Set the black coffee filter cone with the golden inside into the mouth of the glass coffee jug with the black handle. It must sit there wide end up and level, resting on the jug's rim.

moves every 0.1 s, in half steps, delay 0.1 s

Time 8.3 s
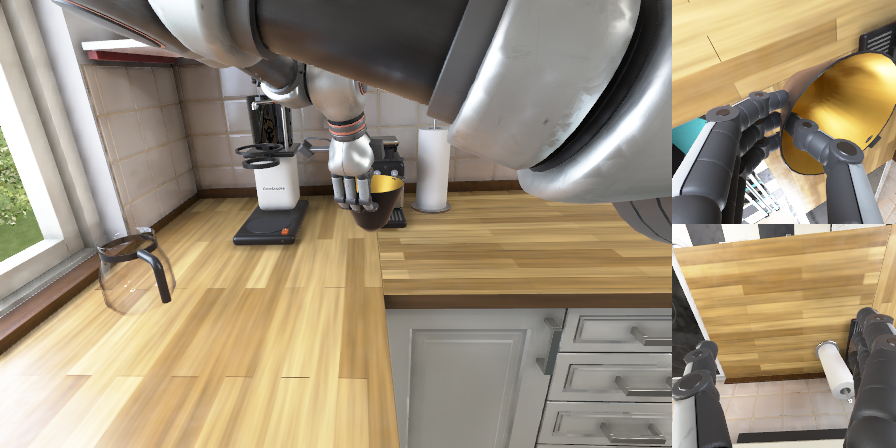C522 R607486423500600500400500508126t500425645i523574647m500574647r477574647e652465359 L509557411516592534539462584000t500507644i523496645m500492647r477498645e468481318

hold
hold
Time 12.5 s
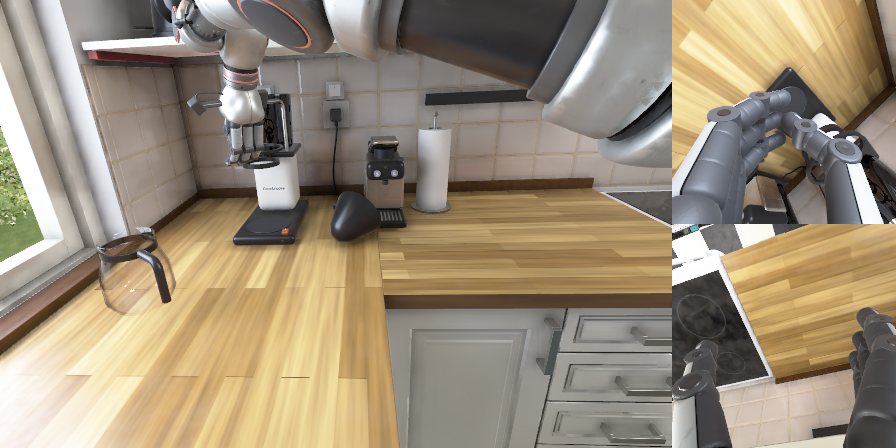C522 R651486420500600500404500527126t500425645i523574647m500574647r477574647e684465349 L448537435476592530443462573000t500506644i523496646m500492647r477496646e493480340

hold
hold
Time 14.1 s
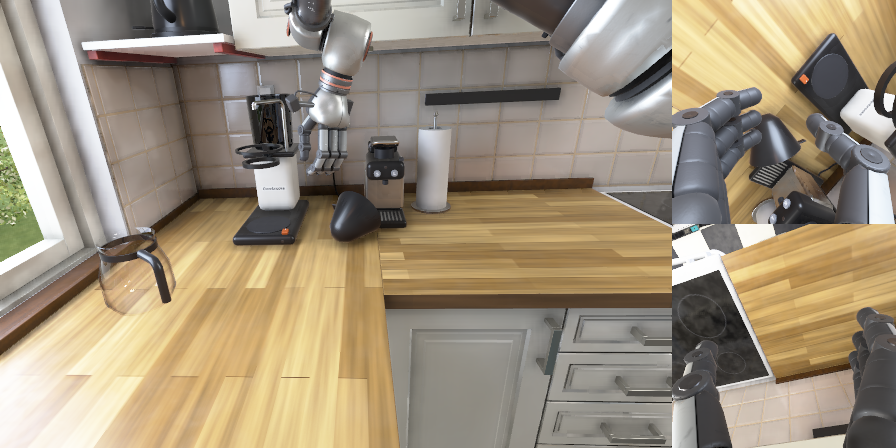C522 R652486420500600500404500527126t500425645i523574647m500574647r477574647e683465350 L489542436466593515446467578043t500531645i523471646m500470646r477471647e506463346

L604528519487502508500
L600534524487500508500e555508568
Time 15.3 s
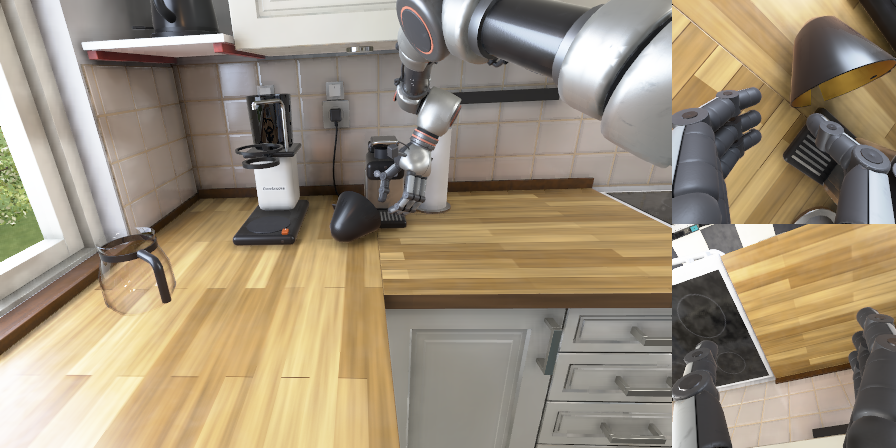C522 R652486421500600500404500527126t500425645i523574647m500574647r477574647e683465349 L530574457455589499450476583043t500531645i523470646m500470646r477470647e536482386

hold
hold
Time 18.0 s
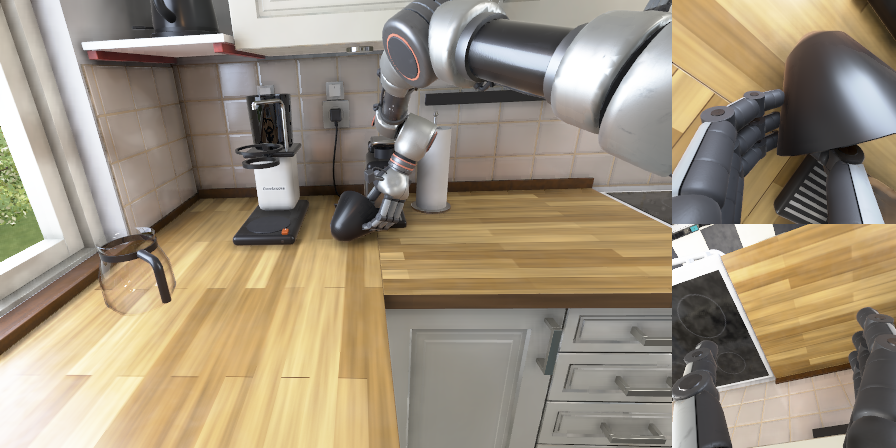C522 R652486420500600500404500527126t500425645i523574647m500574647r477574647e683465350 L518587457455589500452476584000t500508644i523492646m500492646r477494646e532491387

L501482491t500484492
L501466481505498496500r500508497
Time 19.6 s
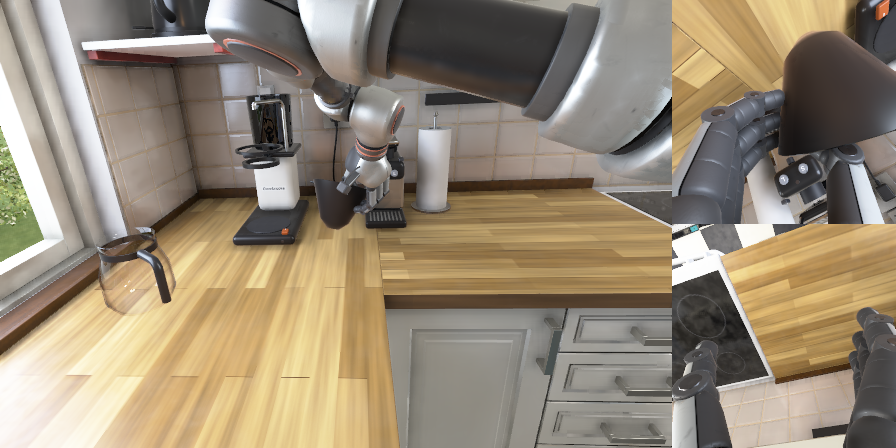C522 R652486420500600500404500527126t500425645i523574647m500574647r477574647e684465350 L510565440491582557425457550000t500508644i523492646m500493646r477495646e489486336

L480482473528494481500
L478480472527494482500
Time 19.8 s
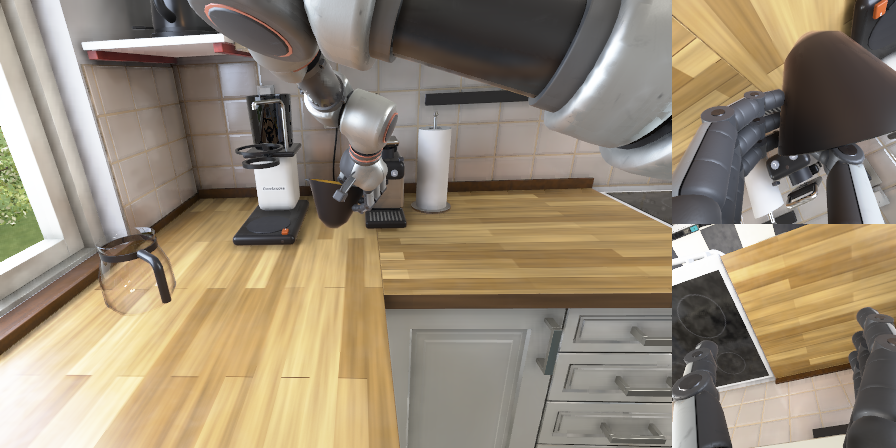C522 R652486420500600500404500527126t500425645i523574647m500574647r477574647e684465350 L509562437496575566421457543000t500508644i523492646m500493646r477495646e488483330

L476480471527494482500
L480482473521494483500
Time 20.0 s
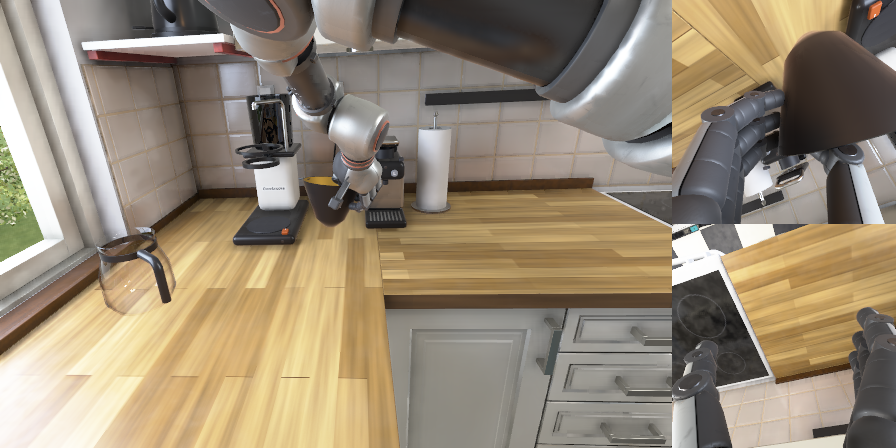C522 R652486420500600500404500527126t500425645i523574647m500574647r477574647e684465350 L506560434499568574417459537000t500508644i523492646m500493646r477495646e488479324

L484484477516496487500
L492490487509498494500
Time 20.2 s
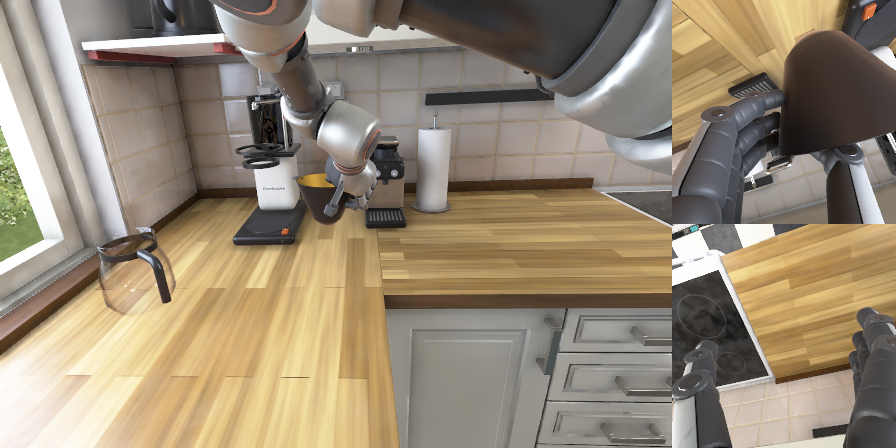C522 R652486420500600500404500527126t500425645i523574647m500574647r477574647e684465350 L504558431502562579413461532000t500508644i523492646m500493646r477495646e488476319

hold
hold
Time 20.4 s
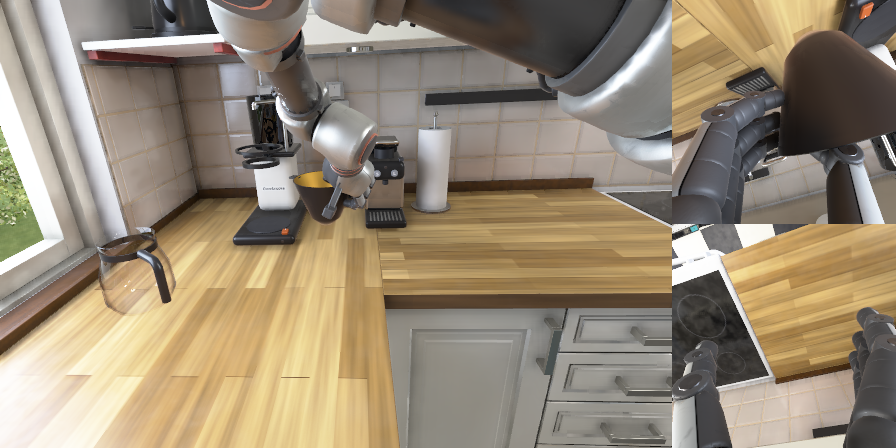C522 R652486420500600500404500527126t500425645i523574647m500574647r477574647e684465350 L503557430502560580413462530000t500508644i523492646m500493646r477495646e488476316

hold
L487496491e510478500
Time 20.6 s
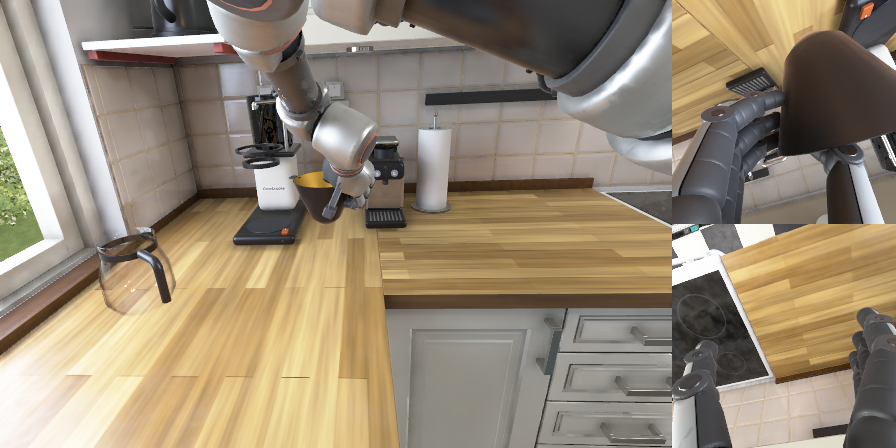C522 R652486420500600500404500527126t500425645i523574647m500574647r477574647e684465350 L504557430502560580413462530000t500508644i523492646m500493646r477495646e488476316

L472490480502496501500e530438513
L452482471502492501500e562398534
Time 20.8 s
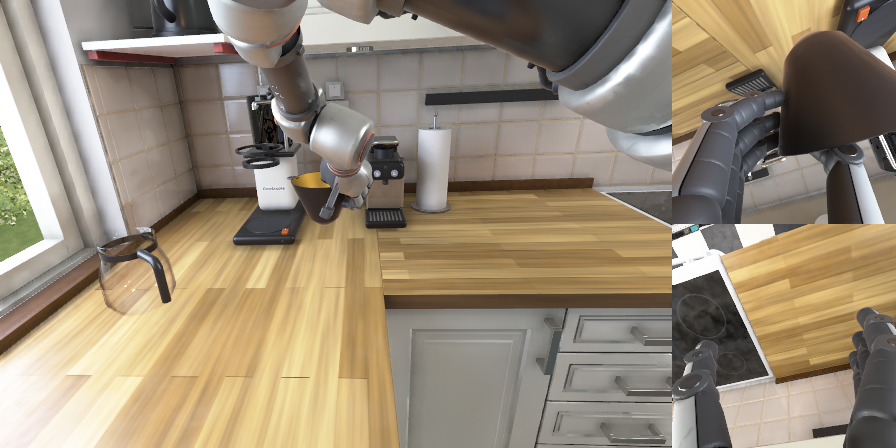C522 R652486421500600500404500527126t500425645i523574647m500574647r477574647e684465350 L501557429502560580412462530000t500508644i523492646m500493646r477495646e489474316

L440478463500490500500e570400537
L428476459498488499500e558426519
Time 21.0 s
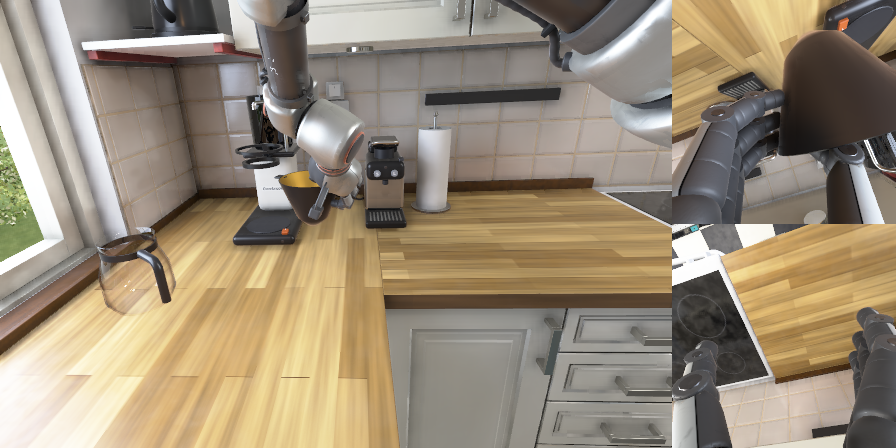C522 R652486420500600500404500527126t500425645i523574647m500574647r477574647e683465350 L495554425499559580412462527000t500508644i523492646m500493646r477495646e495463319

L416476456498484499500e544450507
L409476456499480502500e533462501
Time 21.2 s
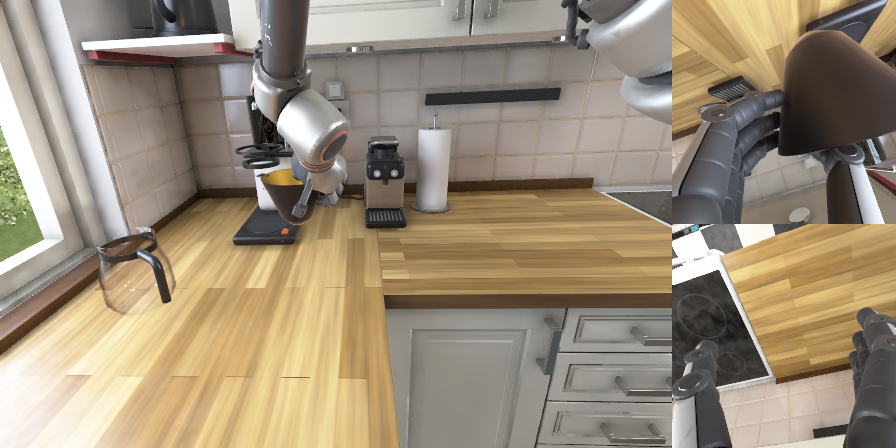C522 R653486421500600500404500527126t500425645i523574647m500574647r477574647e683466350 L487552421495560580410462523000t500508644i523492646m500493646r477495646e502455321

L408476457499478502500e525472503
L408478460500478500500e520480507
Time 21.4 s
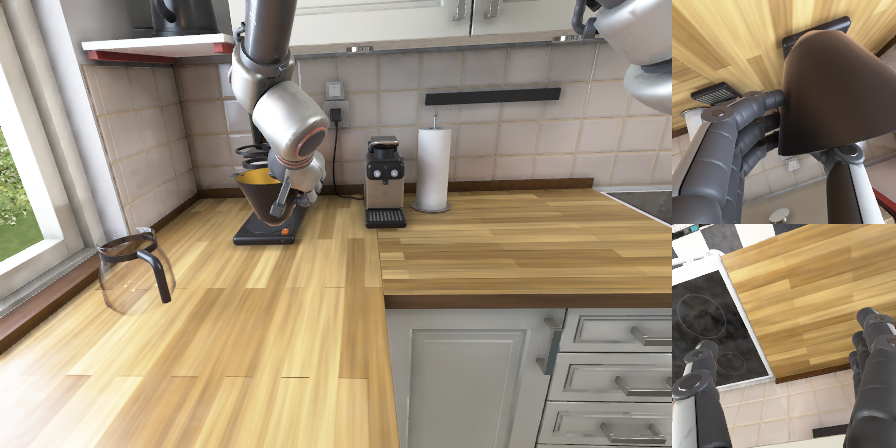C522 R652486420500600500404500527126t500425645i523574647m500574647r477574647e683466349 L476549416489560579409462515000t500508644i523492646m500493646r477495646e506451322

L409480463500478500500e516488511
L406482466497478500500e513492516
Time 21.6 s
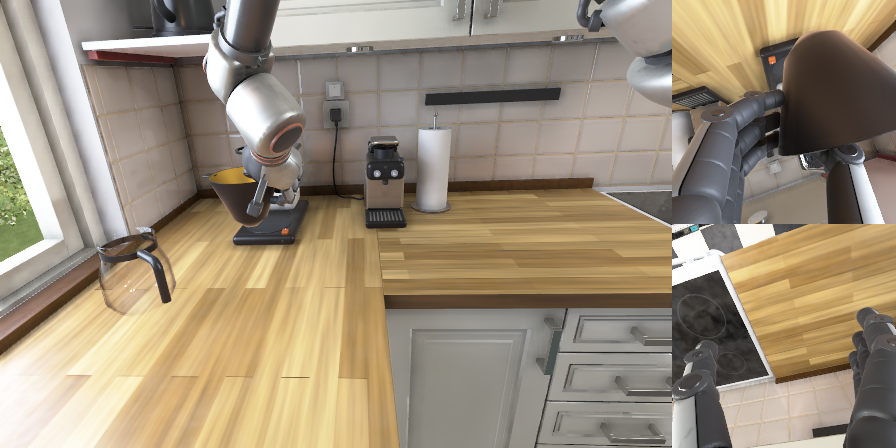C522 R652486420500600500404500527126t500425645i523574647m500574647r477574647e684465350 L466547411482560578408463508000t500508644i523492646m500493646r477495646e508448323

L404482467497480500500
L404482467500480500500
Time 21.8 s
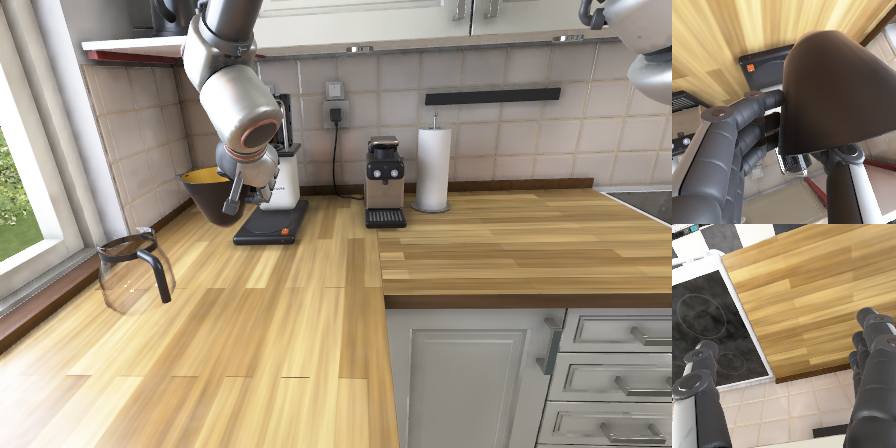C522 R652486420500600500404500527126t500425645i523574647m500574647r477574647e684465350 L455545407476561576407463501000t500508644i523492646m500493646r477495646e510447325

L407484469500482500500
L415486475499484502500i500508497r500508496
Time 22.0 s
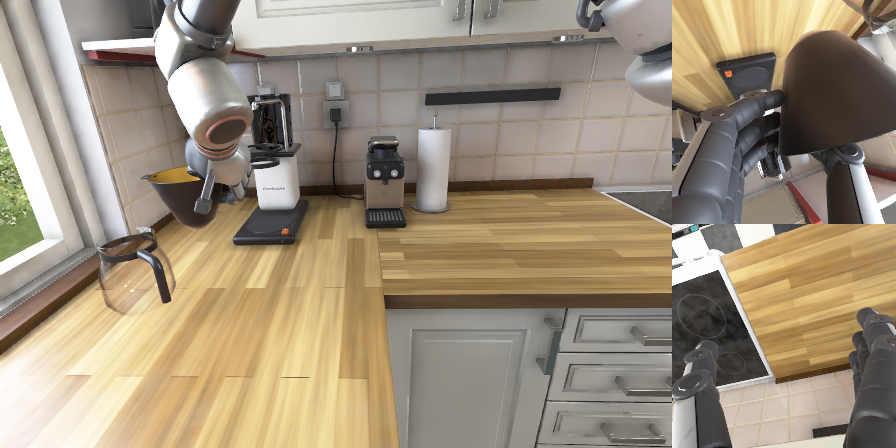C522 R652486420500600500404500527126t500425645i523574647m500574647r477574647e684465350 L444543403471561574407464494000t500508644i523492646m500493646r477495646e510448328

L426488480499488502500
L444492485500492500500
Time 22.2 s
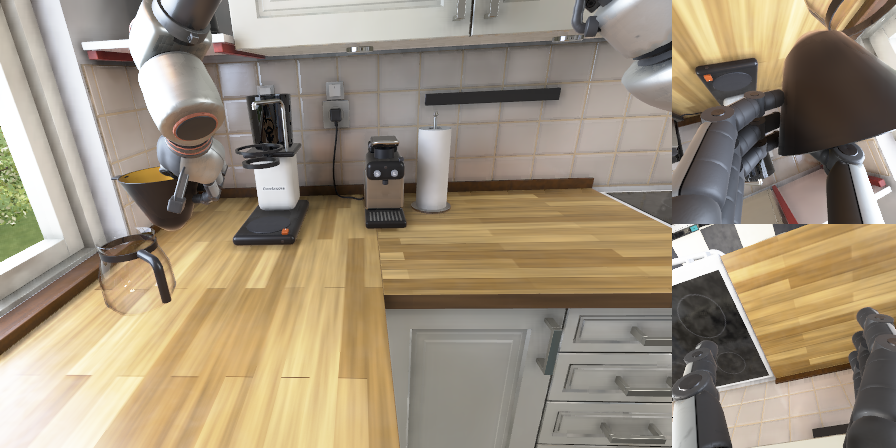C522 R652486420500600500404500527126t500425645i523574647m500574647r477574647e684465350 L435541401468562572408463490000t500508644i523492646m500493646r477495645e510449331

L465494490
L485496494500498503500
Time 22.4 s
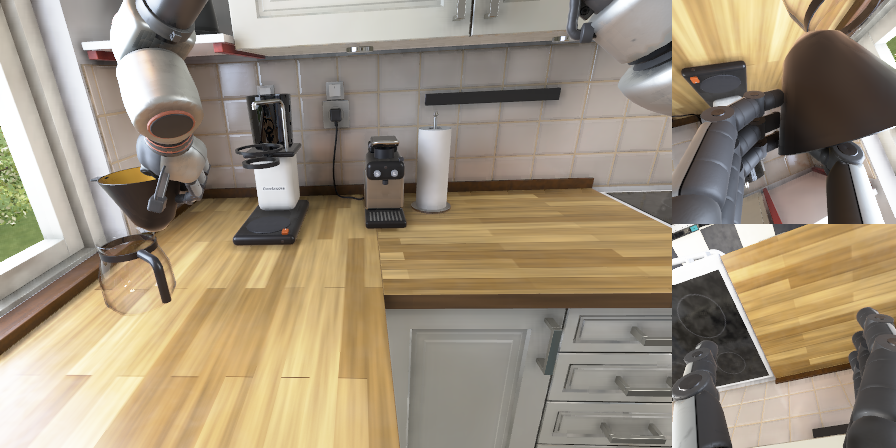C522 R652486421500600500404500527126t500425645i523574647m500574647r477574647e684465350 L430541399466562571408464488000t500508644i523492646m500493646r477495645e509451333

hold
L500500500
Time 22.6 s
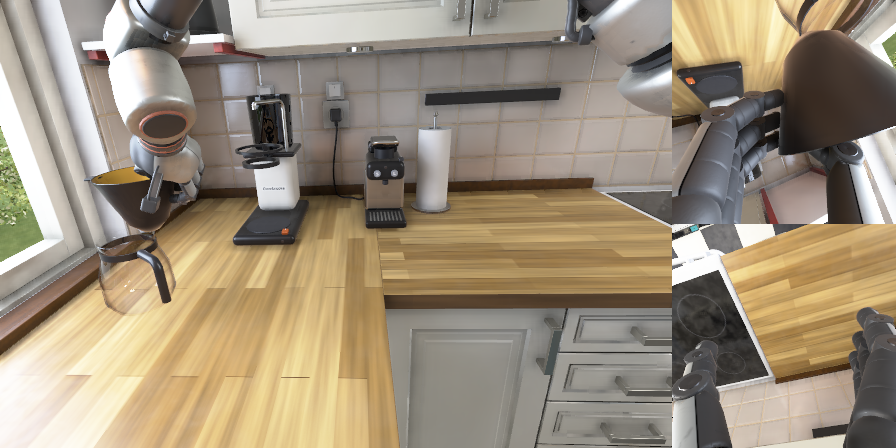C522 R652486420500600500404500527126t500425645i523574647m500574647r477574647e684465350 L428540399465561571408463487000t500508644i523492646m500493646r477495645e508452333

hold
hold
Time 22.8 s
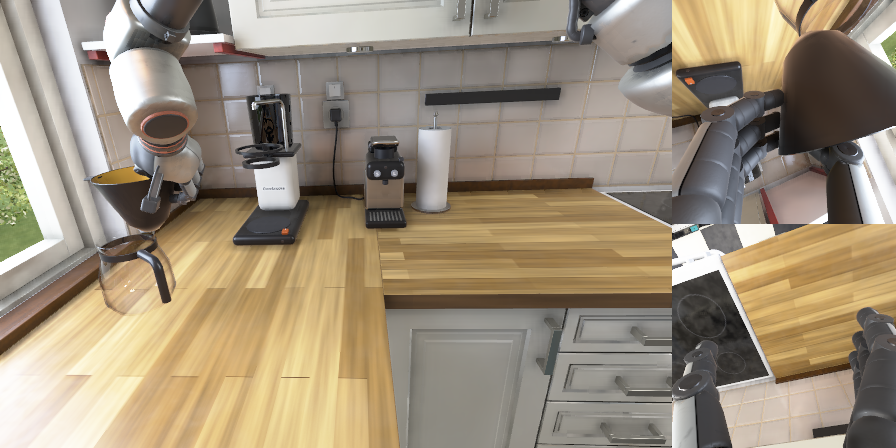C522 R652486420500600500404500527126t500425645i523574647m500574647r477574647e684465350 L428540399465561571408463487000t500508644i523492646m500493646r477495645e508452333

hold
L489498502
L478498504
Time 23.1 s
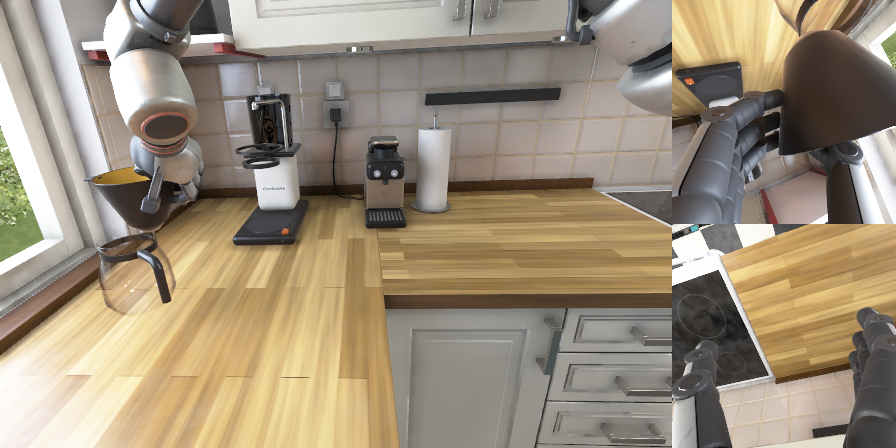C522 R652486420500600500404500527126t500425645i523574647m500574647r477574647e684465350 L428541399465561571408463487000t500508644i523492646m500493646r477495645e508452333

L461504507497500500500
L449512510
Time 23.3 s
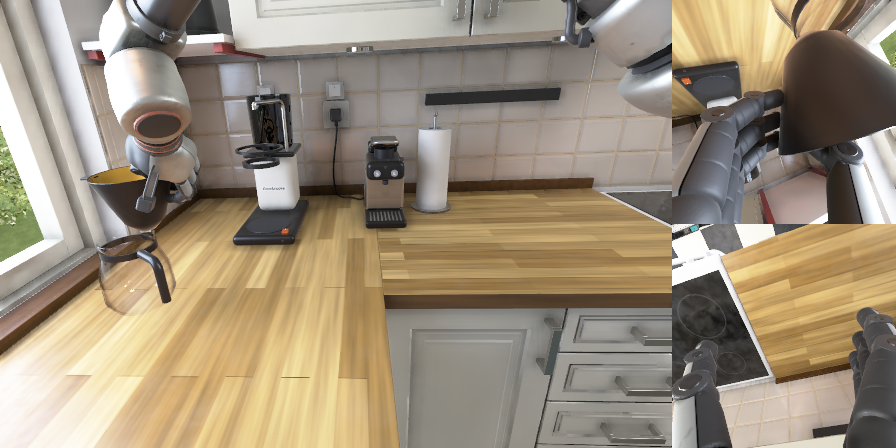C522 R652486420500600500404500527126t500425645i523574647m500574647r477574647e684465350 L426540399465561571408463487000t500508644i523492646m500493646r477495645e507453335

L451532510497500500500
L462550505496498502500
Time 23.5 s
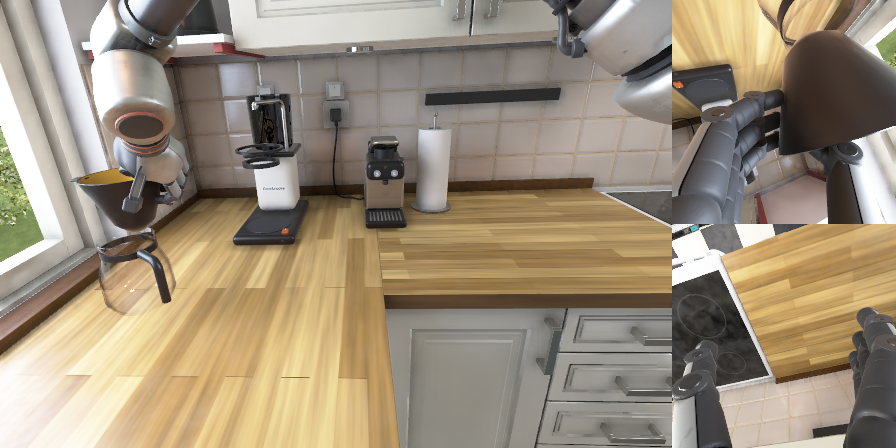C522 R652486420500600500404500527126t500425645i523574647m500574647r477574647e684465350 L420541400465562570408463488000t500508644i523492646m500493646r477495645e505458338

L479554502
L494548501
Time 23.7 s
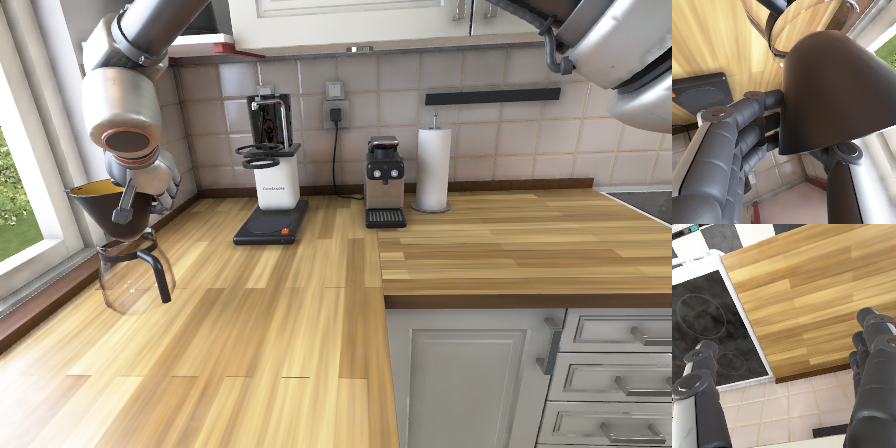C522 R652486421500600500404500527126t500425645i523574647m500574647r477574647e684465350 L416547401465563569408462488000t500508644i523492646m500493646r477495645e502463340

L500534500500500500500
L503522500
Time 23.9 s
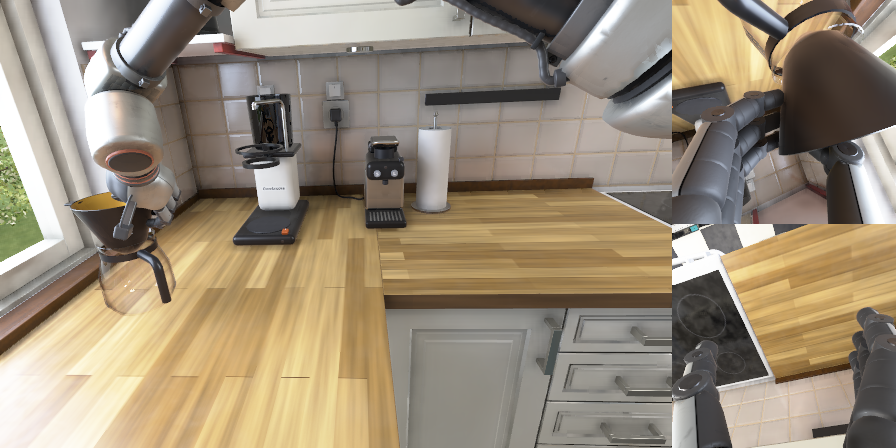C522 R652486420500600500404500527126t500425645i523574647m500574647r477574647e684465350 L415553401465563569408462488000t500508644i523492646m500493646r477495645e500467340

L502516501
L500512500
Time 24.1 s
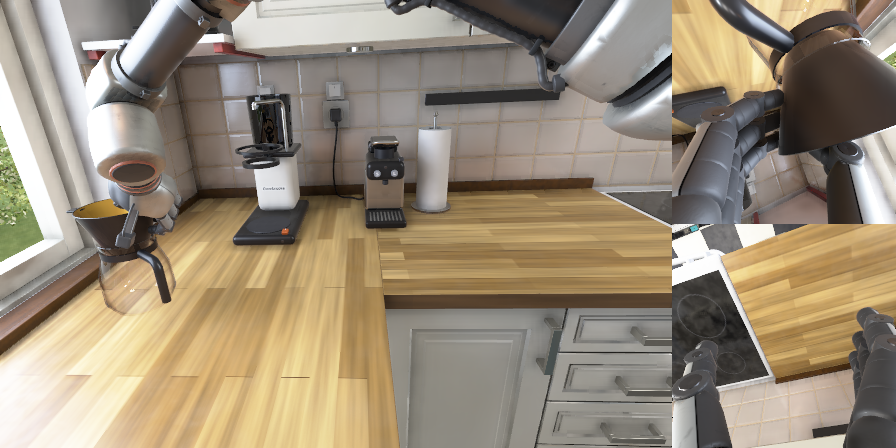C522 R652486420500600500404500527126t500425645i523574647m500574647r477574647e684465350 L415555401465563569408462488000t500508644i523492646m500493646r477495645e499468340

L500506500
hold
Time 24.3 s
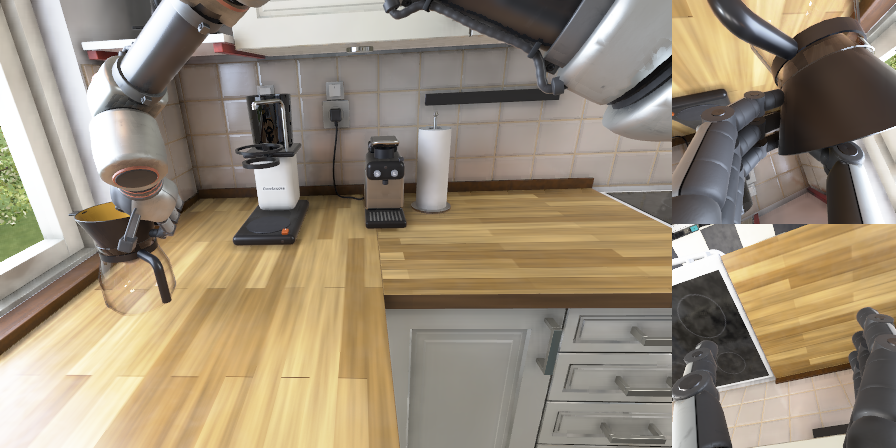C522 R652486420500600500404500527126t500425645i523574647m500574647r477574647e684465350 L415557401465563569408462488000t500508644i523492646m500493646r477495645e498469340

hold
Lt500491496i500504498m500506497r500504498
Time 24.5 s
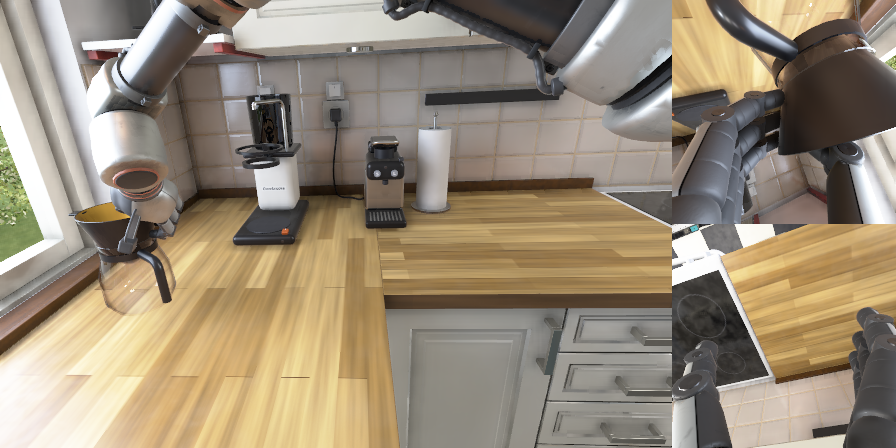C522 R652486420500600500404500527126t500425645i523574647m500574647r477574647e684465350 L415557401465563569408462488000t500508644i523492646m500493646r477495645e498469340

L501496498t500501500i500501500m500501500r500501500
L503488495i500499500m500499500r500499500
